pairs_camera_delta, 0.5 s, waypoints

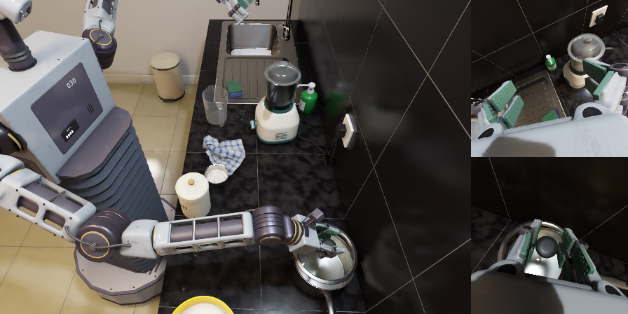R 262 236 806, 80 32 50, 8 77 -63, 40. L 43 -546 1104, 73 53 44, -18 76 -62, 112. Camera 959, -1 -64 -77

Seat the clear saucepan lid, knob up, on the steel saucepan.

R: position x=+2 y=+6 z=-2 rotation rx=-0.2 ry=+0.1 rz=+0.0 grip=-9
